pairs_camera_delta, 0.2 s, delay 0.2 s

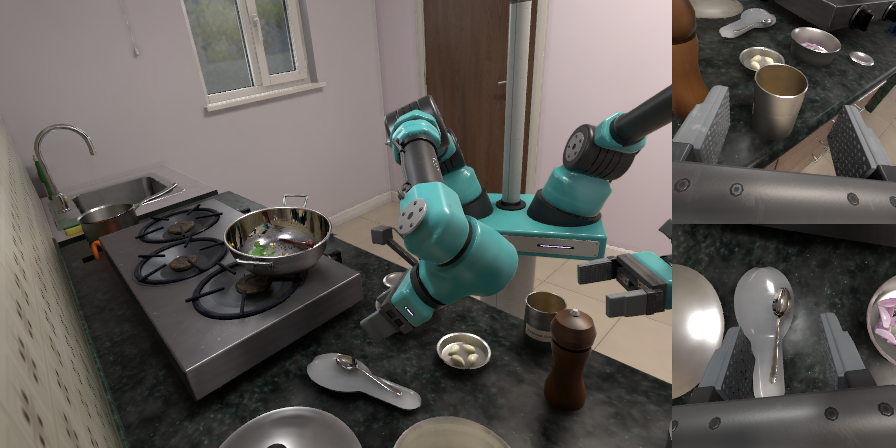R 73 145 633, -57 54 62, 46 -41 78, 56. L 434 106 656, -97 20 17, 7 -42 91, 82. Camera 528, -13 -90 -41

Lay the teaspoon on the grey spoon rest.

done
